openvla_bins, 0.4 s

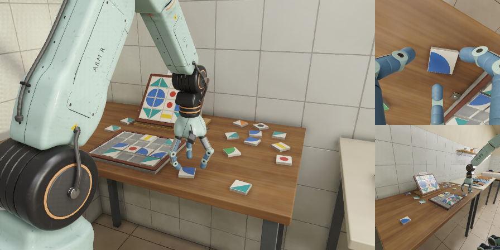R 8 108 857, 1 93 38, -89 -17 43, 66, tips 0 -41 146, 35 20 146, -35 20 147. Base. Camera 471, -1 -93 -37

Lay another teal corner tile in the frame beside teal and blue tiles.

206 143 94 129 205 159 119 128 128 128 128 128 128 128 128 128 128 128 128
